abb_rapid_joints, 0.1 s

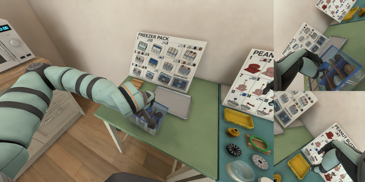R joints 129 105 -122 117 -120 63 -146, 482 -403 192, 0 0 -100, 99 -17 0, 26, tips 12 13 105, 13 65 105, 5 37 62. L joints 86 48 -70 135 79 -107 115, 409 30 131, 12 2 -99, -91 39 -10, 9, tips 13 -28 104, 20 -49 105, 5 -50 105. Torso joints 234. Base. Camera 149 14 499, 67 15 -72, 19 -98 -3
T_ROB_R: MoveAbsJ [128.9,104.9,-121.6,116.8,-119.7,63.1,-146.3], vmax, fine, tool0;
T_ROB_R: g_MoveTo 25.5;
T_ROB_R: Set_thumb [12.2,12.9,104.8];
T_ROB_R: Set_index [12.7,65.1,105.2];
T_ROB_R: Set_middle [5.4,36.9,62.4];
T_ROB_L: MoveAbsJ [86.1,47.5,-69.7,135.3,79.5,-106.9,115.2], vmax, fine, tool0;
T_ROB_L: g_MoveTo 9.1;
T_ROB_L: Set_thumb [12.7,-27.8,104.1];
T_ROB_L: Set_index [20.4,-49.4,105.1];
T_ROB_L: Set_middle [5.2,-49.6,105.2];
Set_torso [233.7];
Set_base [0.0,0.0,0.0];

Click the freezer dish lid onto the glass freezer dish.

T_ROB_R: g_MoveTo 25.8;
T_ROB_R: Set_thumb [12.3,12.7,104.8];
T_ROB_R: Set_index [12.7,64.9,105.2];
T_ROB_R: Set_middle [5.5,36.9,62.5];
T_ROB_L: MoveAbsJ [85.4,47.0,-70.6,135.5,77.6,-107.5,115.8], vmax, fine, tool0;
T_ROB_L: g_MoveTo 0.0;
T_ROB_L: Set_thumb [14.6,-42.8,99.1];
T_ROB_L: Set_index [18.4,-42.2,102.4];
T_ROB_L: Set_middle [4.8,-42.8,102.3];
